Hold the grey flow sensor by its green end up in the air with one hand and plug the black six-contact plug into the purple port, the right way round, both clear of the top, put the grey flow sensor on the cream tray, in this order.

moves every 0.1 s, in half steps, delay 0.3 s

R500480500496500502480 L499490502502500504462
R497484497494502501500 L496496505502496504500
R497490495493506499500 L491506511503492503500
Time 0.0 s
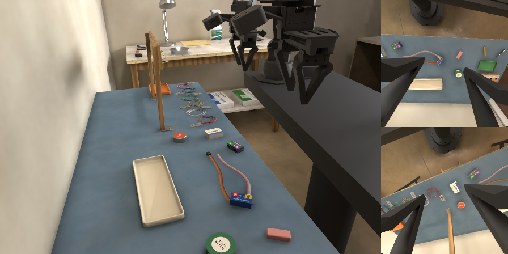C527 R534553450501600501511501401066 L543544363501600499510499401066

R493498489490512497500 L483518520503482503500
R488510483487518494500 L476530529506472502500
R487520479484524492500 L471536538509462502500
R486528476483526489500 L466538544510458503500
R489530473482528488500 L465538546512456505500
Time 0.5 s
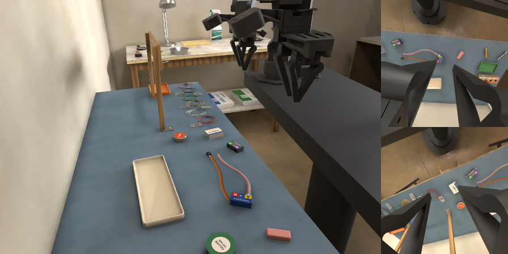C527 R534553450502600500509499400046 L542546364500600500515500401028

R490530471483528486500 L461536548512454505500
R492528472483528486500 L462534549513454506500
R490528474484528484500 L464536550515454504500
R490530474484528484500 L464534550515454504500
R489532473483528483500 L464534550514454501500
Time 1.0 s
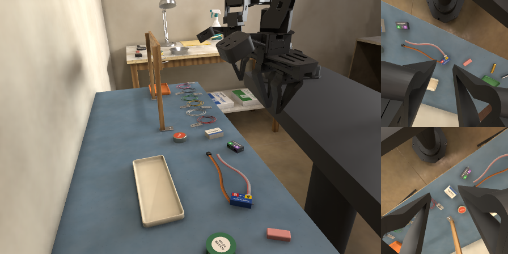C527 R532560445508599489490490401046 L536554371499600505544505410028

R489530473483528483500 L462534549514454501500
R489528473484528482500 L461534551514454501500
R489526473487528481500 L458534551514454501500
R487526471487526481500 L458534551514454501500
R487526471485526480500 L458534551516454500500
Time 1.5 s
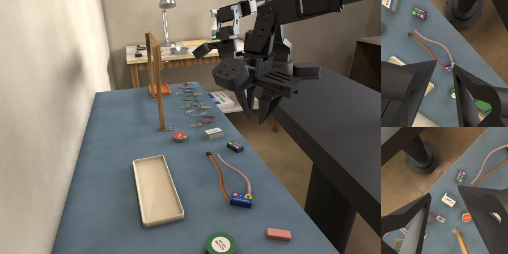C527 R530568439517596476468482407046 L529565380496599512574511434028

R486526470485526480500 L460534552516454500500
R486522470485526480500 L458532554517454498500
R484520469485526480500 L457530552517456498500
R483518468485526480500 L455530551517456498500
R484520469487526479500 L455530548515454497500
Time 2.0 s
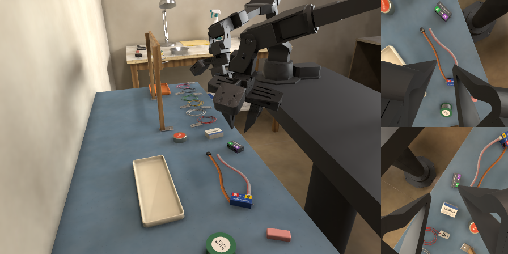C527 R529576434525590465449482416046 L523575389494598519593512464028

R481518469487526479500 L455532551517454496500
R481516469485524477500 L457532552517454496500
R480514468486524476500 L458532554517456496500
R481514466486524476500 L458530554518456494500
R481514466488524477500 L460528552518458494500
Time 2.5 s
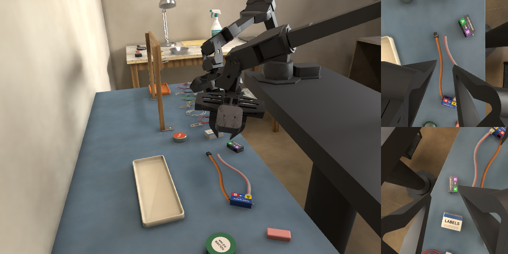C527 R527583429532584455433486427046 L515584397492597525600509498028

R482512465488522477500 L459526549518458494500
R484508469490518481500 L464518543517464496500
R488502474491514485500 L469510537514472499500
R490492481492510491500 L477500528510482500500
R491486485
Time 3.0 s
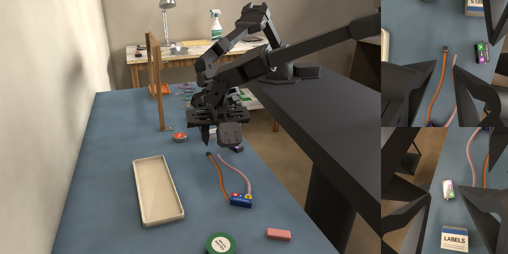C527 R525590424538575447422495438046 L510593405490595530596501527028

hold
hold
L491482511503500505494
R490486497 L494490511
R492494501496502502500 L500498510503498503500
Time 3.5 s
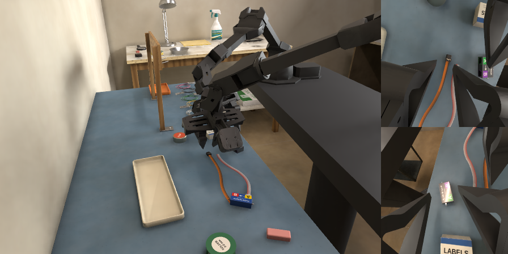C527 R524593422541571443418500442046 L507596408489594533592497539028

R490506502 L505508512
R491518505497504500500 L510518513
R490522502 L507522514
R492522501 L503518513503500503500
R497516495494502501500 L500512510
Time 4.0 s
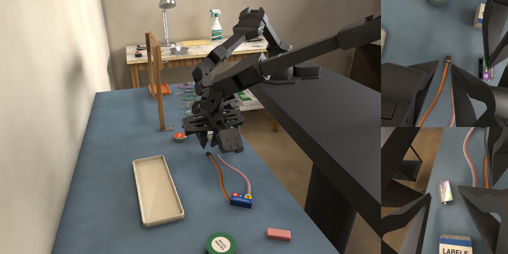C527 R524594422540571442418500442046 L507597409488593534592497540022

R500510490 L498506509
R500504487 L499500507
R500498490496500502500
hold
R500486490
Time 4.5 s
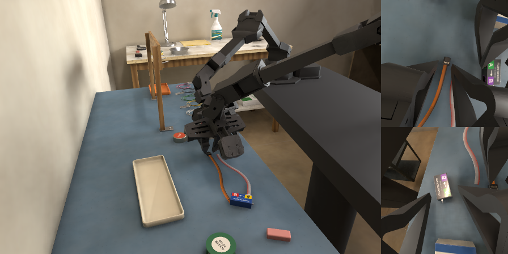C527 R524600422540570441418500443046 L508602410488593534591497540022

hold
R500486490496500502460
R500486490496500502460
R499484492496500502463
R499484492
hold
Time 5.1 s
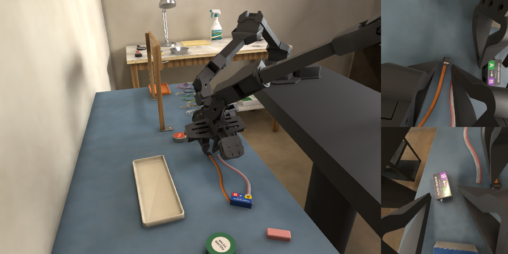C527 R524602422540570441418500443037 L508602410488593534591497540022

hold
L501496506502500501500
L503500505503498500500
L503502505
L502500507
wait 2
L498494506502500501478
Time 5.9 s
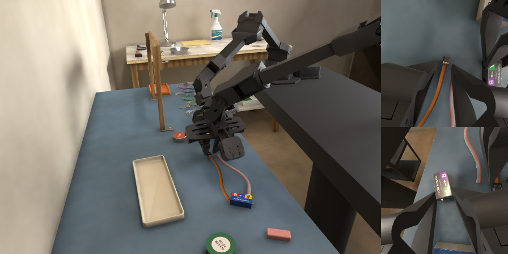C527 R524602422540570441418500443024 L508603410488593534591497541022

hold
hold
L498492506
hold
hold
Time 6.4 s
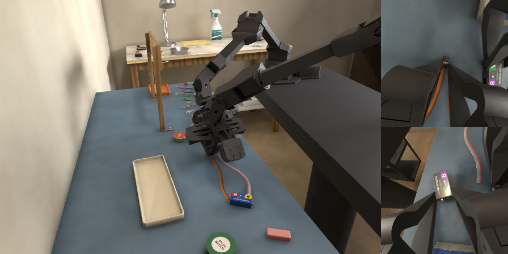C527 R524602422540570441418500443024 L508604410489593534591496541011

R498462490495500503500 L492464509503500505500
R496440489492498506500 L489440514504500508500
R497422495494498508500 L493424512504502508500
R493408502494496511500 L498412509504506511500
R490400512493492518500 L502406507503512518500
R487404523494484526500 L508412506501516527500
R482412532496478533500 L519424505497522532500
R481414536495474537500 L525430508496526536500
R482418537495472540500 L528432510495530537500
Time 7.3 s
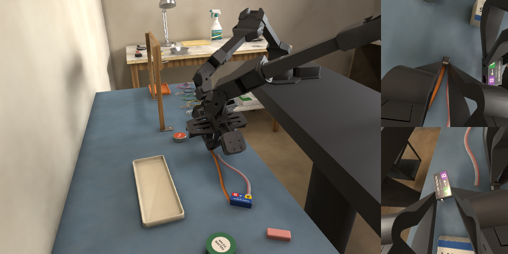C527 R524597423539572442419498442024 L509598410488593534592498539011

R488418534495470540500 L528432510495530537500
R489418530498468540500 L527430514495528537500
R490416525498468540500 L526430519495528537500
R490416518499466538500 L525432526492528538500
R494414511498466540500 L525434533492530538500
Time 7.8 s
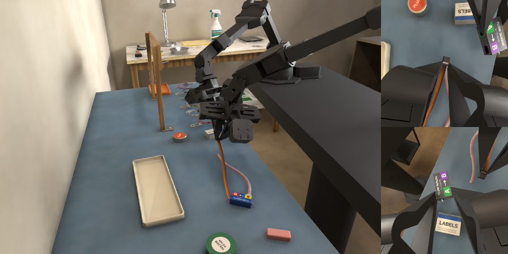C527 R522589431533580450433482428024 L514591410476592532596517522011

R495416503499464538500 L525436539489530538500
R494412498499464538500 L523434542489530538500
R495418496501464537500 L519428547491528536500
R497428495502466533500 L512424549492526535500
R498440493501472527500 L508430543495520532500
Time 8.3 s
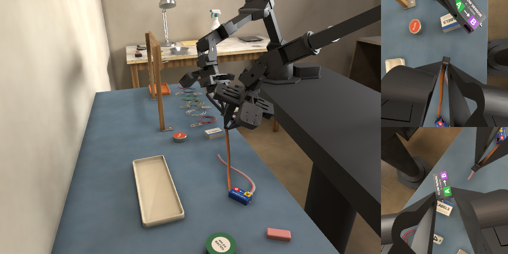C527 R520582436524588460457473414024 L520585414463588530592538502011

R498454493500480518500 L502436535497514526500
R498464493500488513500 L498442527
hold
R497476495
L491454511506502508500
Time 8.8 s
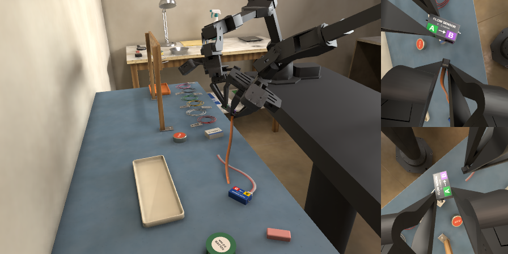C527 R520577436517594469481472406024 L524579421453583529583553483011

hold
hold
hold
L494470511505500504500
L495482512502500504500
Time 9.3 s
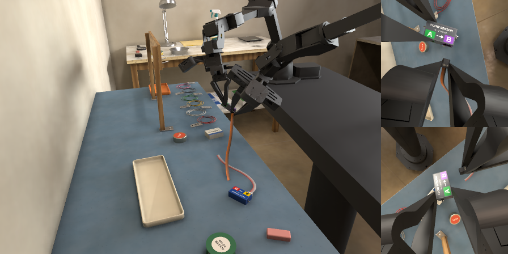C527 R520576436515594470483473405024 L525578422451583528582555481011

L496486517499498504500
L497490523497498503500
L497490526496498505500
L494488526496498505500
L492486525
L494484523
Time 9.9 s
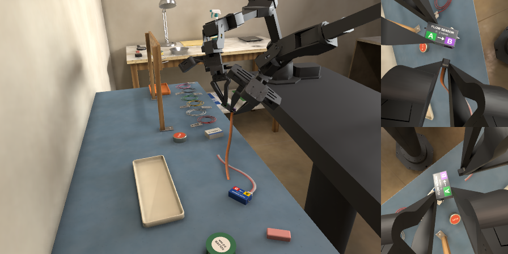C527 R520576436515594470483473405024 L524579423451583527582554481011

L495482519500500503500
L496482515
hold
hold
L495482512
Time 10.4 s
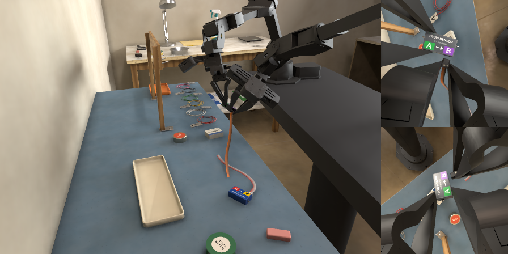C527 R520576436515594470484473405024 L524579426450583524582554481011

hold
L499480514
L497480516
L499480517
L499480517
L497482516
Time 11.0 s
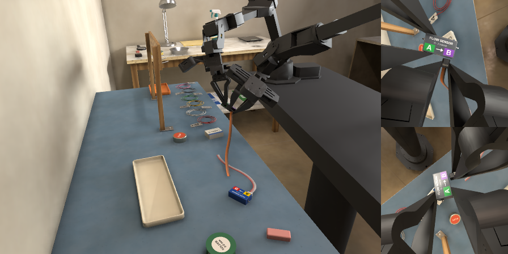C527 R520576436515594470484473405024 L524579427450584523582554480011

hold
hold
hold
L500484513
hold
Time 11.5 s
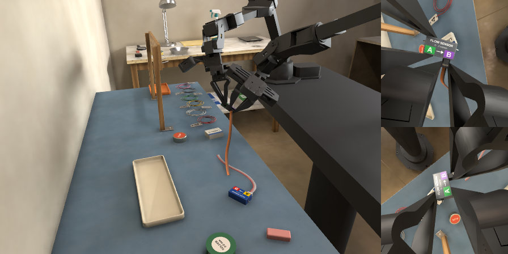C527 R520576436515594471484473405024 L524579428450584522582554481011

L500486513
L501488514
R505476488493498502500 L507488524505502504500
R506474484 L513488531507504504500
R509474479490498502500 L519488539
R510472475 L523488545509506505500
R512472473 L524486546507508504500
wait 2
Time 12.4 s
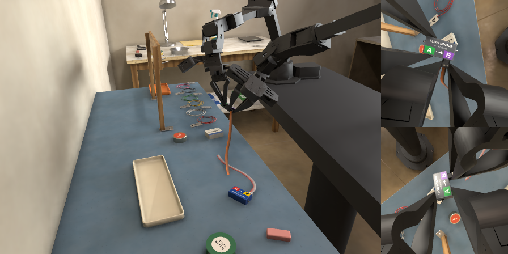C527 R520576437515594471484473405024 L524579428450583522582554482011

L527482543
R516468471 L528480544507510504500
R518466468487500503500 L533472545509510505500
R519466464 L540464549512512507500
R523462459485500503500 L550462559515514507500
R528460456 L558460568516516508500
R531458453485498503500 L563460575
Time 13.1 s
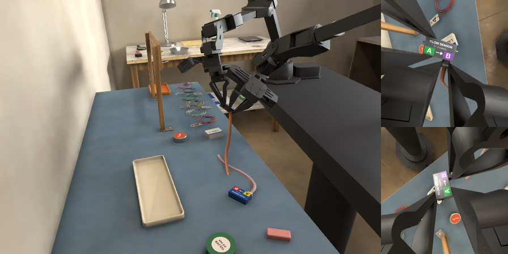C527 R519576437515594471484473405024 L524580429449583522582555484011

R532458451 L567460579515518507500
R534458450485498503500
R535458451 L569460580
L569460580
hold
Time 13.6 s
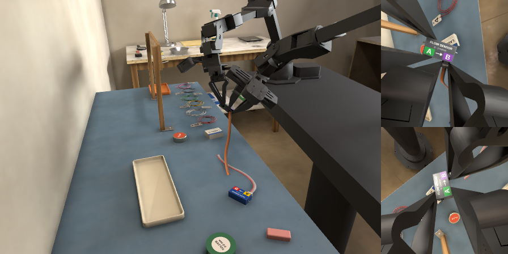C527 R519576436514594470484472405024 L523580429447582523581557486011

hold
R532462459486498501500 L556462567510518503500
R527466468489498501500 L544464554509514505500
R521470478494498501500 L529464537507508504500
R516476487497500500500 L515466520505504504511
R513478490 L509464515
R508478491 L501462508503502503500
L496458507503504503500
L495454506503506505500
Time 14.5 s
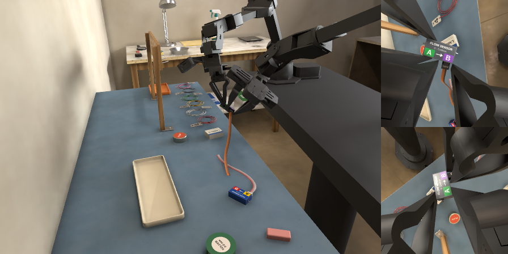C527 R520576436515594470484473405024 L524580429447581523581557486022

L494452508503506505500
L492452506
L492452506506504505500
L491452508508502506500
L491450508
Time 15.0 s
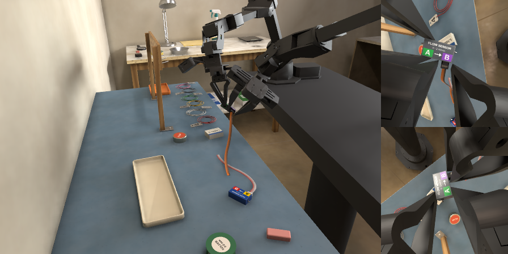C527 R520576436515594470484473405024 L525580428449583522581555482022

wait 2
L491452505508500506500
L490452502
L490450500506500505500
L488450498
L488452498506498505500
hold
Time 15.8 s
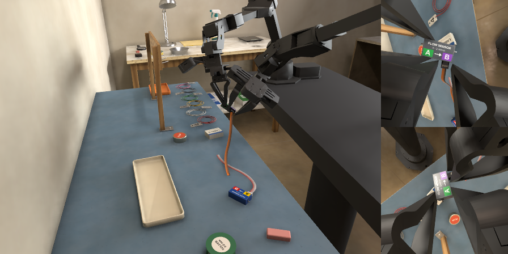C527 R520576436515594470484473405024 L525580428449583523581555480022

hold
hold
L492452506508500506478
hold
hold
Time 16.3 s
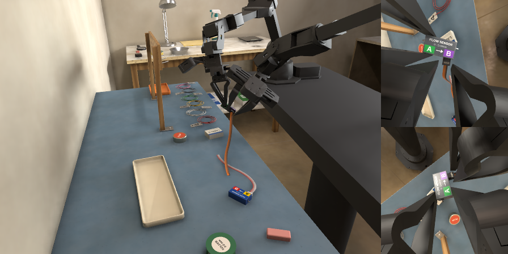C527 R520576436515594470484473405024 L524580427450584522582554480022

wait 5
R503476490 L500464516505500507500
R507472485493500502500 L511474525505498507500
R511468478490498502500 L521474538
R514466470487498503500 L532472552506502508500
R518462463486498504500 L541472567509508508500
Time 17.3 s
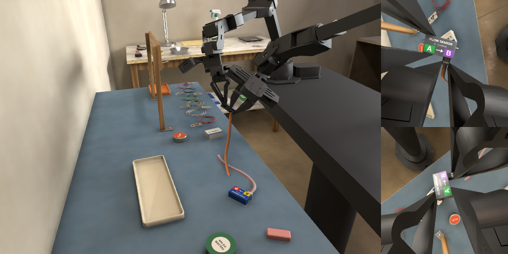C527 R520576436515594470484473405024 L524580427450584521582554480011

R523458454485500503500 L552472579512514507500
R529456449482500503500 L560472591513518506500
R536454444 L569472598515522504500
R539456444 L572472601515524504500
R540456445 L575472598
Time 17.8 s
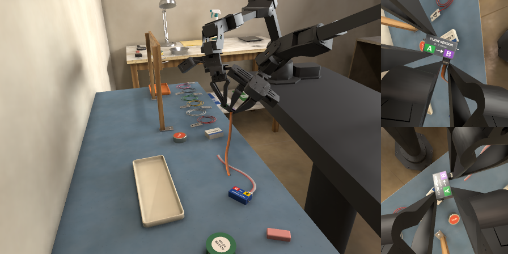C527 R519576436515594470484472405024 L524579427447583518582556485011

L575472598
hold
hold
R537458452 L565472585513520503500
R530464460489500501500 L552474569512516502500
R520470475492500501500 L534476546507512501500
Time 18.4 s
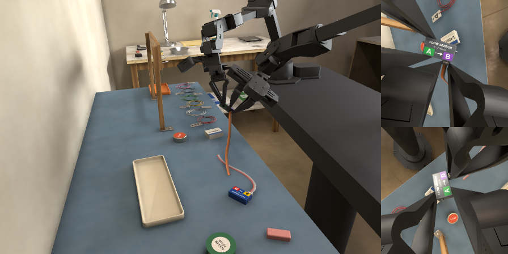C527 R519576436514594469484471406024 L524579428446582518581556485011

R513478490497500500500 L517478524502506501500
R507482501500500500500 L504478508499502502500
R502486510 L492480494499500502500
R495486512502500501500 L482480488499498502500
R490486515502500501500 L473480483500496503500
hold
R486484514
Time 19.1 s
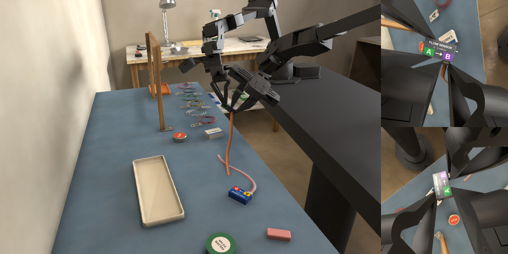C527 R520576436516594470484472405024 L525580428448583517582555483011

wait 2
R485482511 L470478483502494504511
R488482508 L473478486
R489480504497500503500 L478470489503496505500
R494476495495500503500 L495462503506502508500
R499476492 L512460517508512512500
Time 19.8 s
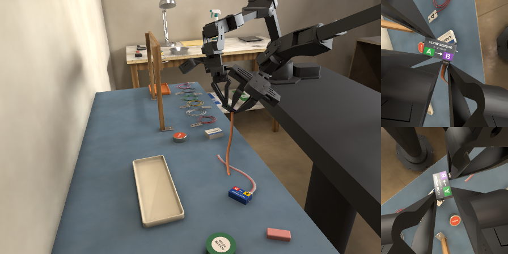C527 R521577436516594470484473405024 L525580428448584517582555482011

R500474490493498505500 L519458521509518518500
R501474493493496505500 L517456517507522526500
R498474496496494505500 L515456510503526534500
R500474500498494506500 L514458509498528537500
R497472503499492504500 L515462510491528539500
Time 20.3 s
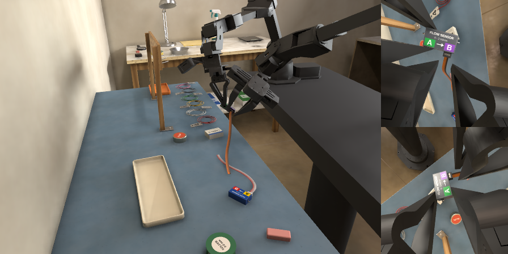C527 R520577437516595472484474405024 L524580426446583517581556482022

R497472503499492504500 L515474513481526539500
R497472503499492504500 L516484516475524536500
R495474503499494504500 L512484520472522537500
R495476503498492506500 L507486524469520534518
R495476503498492506500 L504488524466518534500
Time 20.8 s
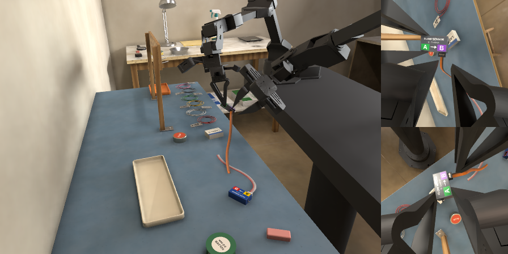C527 R520577438516595473488475404024 L527579427435572523565569468022

R493478505501492506500 L502484525465516533500
R495478506501494506500 L500480528465516530500
R493476505501492506500 L501478530464514528500
R495478503499492504500 L499478530463512526500
R497478503499492504500 L497478529462510524500
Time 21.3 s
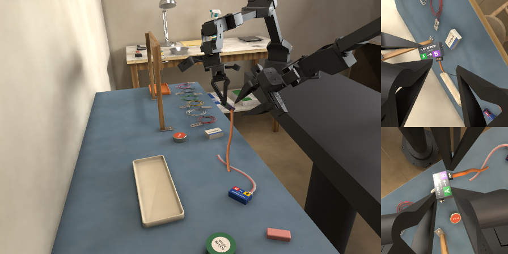C527 R520576439516596476493476403024 L529579430423561519543572445040

R497482503500492503500 L496478530461508522500
R496482505500492503500 L494478529461506519500
R495482503500492503500 L493478531460506517500
R493482505499494504500 L493476531460504514500
R493482505501494506500 L492476532461504512500
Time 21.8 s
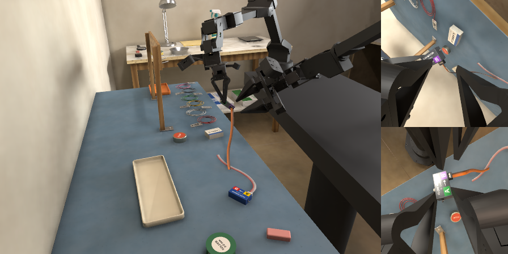C527 R520576441516596479498479402024 L530578434415552511525558423040

R493482505501494506500 L489474532460504511500
R496482505500494503500 L489474530460504511500
R496480502 L488474527460506508500
R496482499497496503500 L488474524462506508500
R494482501 L489476520464506506500
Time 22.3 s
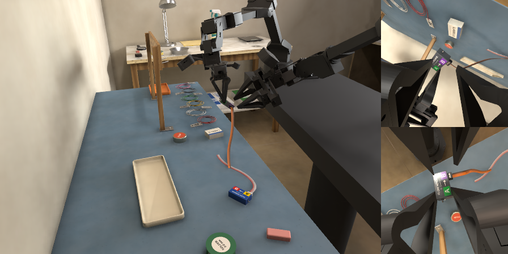C527 R520576442517597482503482402024 L529577439411545500517532407040

L492478516472504506500
L494478513481502505500
hold
hold
hold
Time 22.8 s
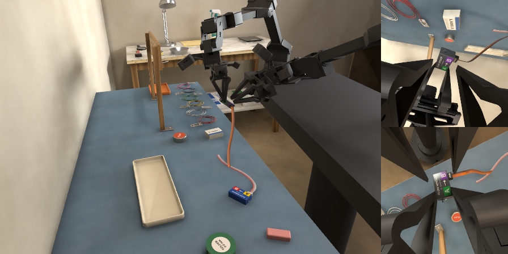C527 R520575443517597484506483402024 L526576443409540490511500401040

hold
L495482506503500503494
L489484504
L483486504
L479486503502500501500
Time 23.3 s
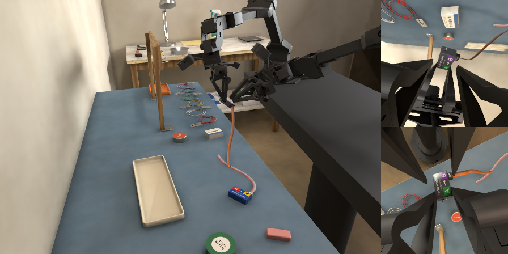C527 R520576443517597484506483402024 L526575443408539488510495401040

L479484503
L483482502
hold
hold
L495482506
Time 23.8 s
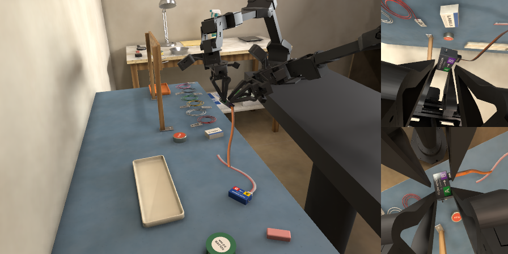C527 R520576443517597484506483402024 L524576443409539488510493401034

hold
hold
L493484505
L492486506506500502500
L491486505
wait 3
L495482506506500502466
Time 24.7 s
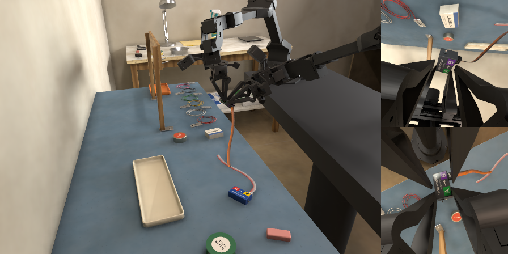C527 R520576443517597484506483402024 L523577443409539488510494401034

hold
hold
hold
hold
hold
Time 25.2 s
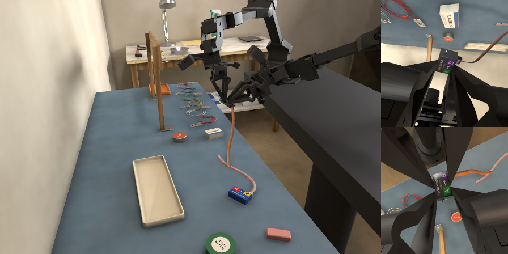C527 R520576443517597484506483402024 L523577443409539488511494401024

R494482498497500503513
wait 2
R493476496495500503500
R493452499493500505500
R492424506492500506500 L495480506
R493408528 L493470505506500502500
R496400551 L489462501
